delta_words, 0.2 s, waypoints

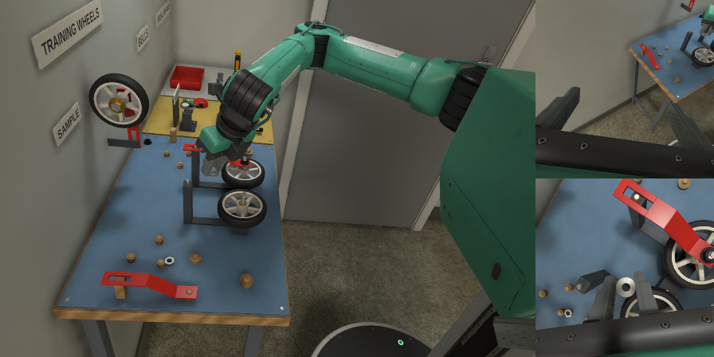R -63 458 618, -30 93 20, 69 7 72, 24. L 172 205 82, -72 59 37, 56 18 81, 110. Base. Camera 1413, 8 61 79, 99 -13 0

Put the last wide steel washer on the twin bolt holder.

R right 49 up 1 near 20 tipaway 2 ccw 21 tipleft 2 close 24 L right 0 tipaway 0 B500500500
